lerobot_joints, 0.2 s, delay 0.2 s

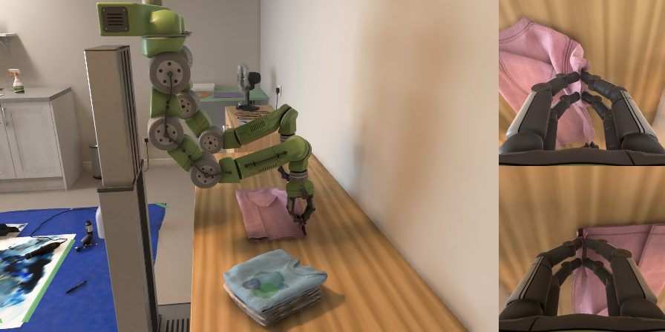R joints -7 -8 35 78 136 123 -36, 493 -152 60, 9 0 -100, -100 1 -9, 0, tips 18 -5 147, 18 9 147, -18 8 147, -18 -7 147. L joints -9 9 13 93 124 142 -59, 515 131 106, 9 0 -100, 97 -22 9, 0, tips 18 5 147, 18 -10 147, -18 -9 147, -18 7 148. Torso joints 784. Base. Camera 168 -1335 688, 11 93 -34, 99 -12 -1
{"right_j1.pos": -6.9, "right_j2.pos": -7.6, "right_j3.pos": 34.5, "right_j4.pos": 77.6, "right_j5.pos": 136.4, "right_j6.pos": 123.2, "right_j7.pos": -35.7, "right_grip.pos": 0, "right_thumb_x.pos": 18.4, "right_thumb_y.pos": -4.7, "right_thumb_z.pos": 147.4, "right_index_x.pos": 18.4, "right_index_y.pos": 9.3, "right_index_z.pos": 146.7, "right_middle_x.pos": -18.4, "right_middle_y.pos": 8.2, "right_middle_z.pos": 147.2, "right_ring_x.pos": -18.4, "right_ring_y.pos": -7.5, "right_ring_z.pos": 147.5, "left_j1.pos": -9.2, "left_j2.pos": 9.3, "left_j3.pos": 12.7, "left_j4.pos": 92.9, "left_j5.pos": 123.8, "left_j6.pos": 141.8, "left_j7.pos": -59.3, "left_grip.pos": 0, "left_thumb_x.pos": 18.3, "left_thumb_y.pos": 4.8, "left_thumb_z.pos": 147.5, "left_index_x.pos": 18.4, "left_index_y.pos": -10.4, "left_index_z.pos": 147.0, "left_middle_x.pos": -18.4, "left_middle_y.pos": -8.9, "left_middle_z.pos": 147.3, "left_ring_x.pos": -18.4, "left_ring_y.pos": 6.6, "left_ring_z.pos": 147.7, "t1.pos": 783.9, "forward.pos": 0.0, "left.pos": 0.0, "turn_left.pos": 0.0}

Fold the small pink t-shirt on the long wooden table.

{"right_j1.pos": -8.0, "right_j2.pos": -17.3, "right_j3.pos": 34.0, "right_j4.pos": 89.7, "right_j5.pos": 139.8, "right_j6.pos": 115.2, "right_j7.pos": -30.2, "right_grip.pos": 0, "right_thumb_x.pos": 18.2, "right_thumb_y.pos": 21.7, "right_thumb_z.pos": 130.6, "right_index_x.pos": 18.4, "right_index_y.pos": -27.0, "right_index_z.pos": 123.0, "right_middle_x.pos": -18.4, "right_middle_y.pos": -29.3, "right_middle_z.pos": 122.5, "right_ring_x.pos": -18.4, "right_ring_y.pos": 29.5, "right_ring_z.pos": 122.7, "left_j1.pos": -11.3, "left_j2.pos": -2.6, "left_j3.pos": 12.3, "left_j4.pos": 109.3, "left_j5.pos": 125.9, "left_j6.pos": 136.6, "left_j7.pos": -41.3, "left_grip.pos": 0, "left_thumb_x.pos": 18.7, "left_thumb_y.pos": -21.7, "left_thumb_z.pos": 130.8, "left_index_x.pos": 18.4, "left_index_y.pos": 26.3, "left_index_z.pos": 123.2, "left_middle_x.pos": -18.4, "left_middle_y.pos": 27.8, "left_middle_z.pos": 122.7, "left_ring_x.pos": -18.4, "left_ring_y.pos": -30.1, "left_ring_z.pos": 122.1, "t1.pos": 783.9, "forward.pos": 0.0, "left.pos": 0.0, "turn_left.pos": 0.0}
